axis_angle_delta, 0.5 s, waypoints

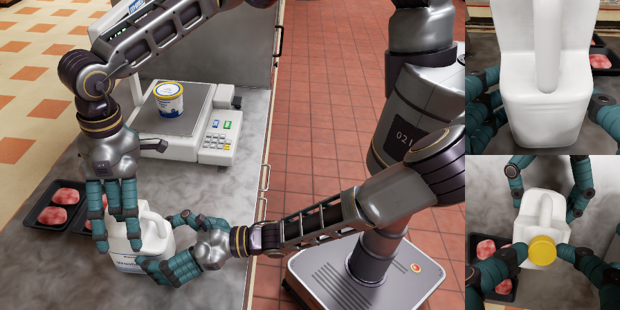R 933 -297 277, 0 0 -100, 53 85 0, 39, tips 0 -36 231, 37 124 232, 0 32 233, -37 124 232. L 901 -269 77, 70 -66 -27, -68 -73 1, 111, tips 0 75 232, 37 -65 234, 0 -64 234, -37 -62 235. Camera 1040 294 921, -44 -60 -67, -81 59 0

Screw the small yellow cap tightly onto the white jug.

right position: 0.0 0.1 0.0; rotation: 0.15 0.03 -0.99 1.1; gripper: 2.6; thumb: 0.0 2.6 -1.0; index: 0.0 0.1 0.0; middle: 0.0 -3.8 -1.5; ring: 0.0 0.0 0.0
left position: 0.0 0.1 0.0; rotation: 0.28 -0.02 -0.96 0.3; gripper: 9.6; thumb: 0.0 -1.8 -0.1; index: 0.0 0.9 -0.1; middle: 0.0 0.9 -0.1; ring: 0.0 0.9 -0.1
